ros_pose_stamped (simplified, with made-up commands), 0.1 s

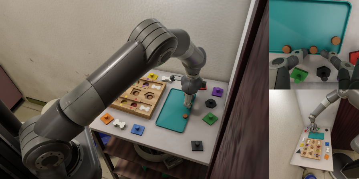R 656 216 36, 0 0 -100, 72 69 0, 34, tips 0 -30 176, 30 123 158, 0 27 178, -30 125 157. Base. Camera 234 -392 914, 16 67 -72, 93 -36 -12
pose: {position: {x: 0.6559, y: 0.2160, z: 0.0365}, orientation: {x: 0.392, y: 0.920, z: 0.001, w: 0.001}}
gripper: {position: 0.0340}
thumb: {thumb_x: 0.0000, thumb_y: -0.0301, thumb_z: 0.1762}
index: {index_x: 0.0303, index_y: 0.1233, index_z: 0.1583}
middle: {middle_x: 0.0000, middle_y: 0.0272, middle_z: 0.1778}
ring: {ring_x: -0.0303, ring_y: 0.1248, ring_z: 0.1569}
base: {forward: 0.0000, left: 0.0000, turn_left: 0.000}

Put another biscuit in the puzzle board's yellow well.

pose: {position: {x: 0.6560, y: 0.2161, z: 0.0283}, orientation: {x: 0.392, y: 0.920, z: 0.002, w: 0.002}}
thumb: {thumb_x: 0.0000, thumb_y: -0.0301, thumb_z: 0.1763}
index: {index_x: 0.0303, index_y: 0.1250, index_z: 0.1571}
ring: {ring_x: -0.0303, ring_y: 0.1241, ring_z: 0.1577}
base: {forward: -0.0001, left: 0.0000, turn_left: 0.000}
